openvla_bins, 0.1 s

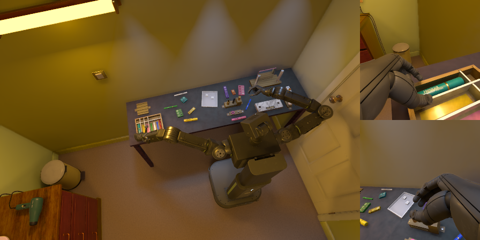R 515 -194 1537, -75 43 50, -19 -87 46, 14, tips 13 26 104, 20 52 105, 5 52 106, -9 33 56, -18 33 50. L -332 109 1705, -6 -17 98, 98 -22 2, 19, tips 13 -18 105, 13 -61 105, 5 -36 62, -9 -34 54, -18 -32 49. Base. Camera 1586, -8 -45 -89

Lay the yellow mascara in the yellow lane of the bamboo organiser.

128 128 128 128 128 128 44 128 128 128 128 128 128 128 128 128 128 128 128 128 128 128 142 123 128 130 135 141 59 128 128 128 128 128 128 128 128 128 128 128 129 128 128 129 128 128 128
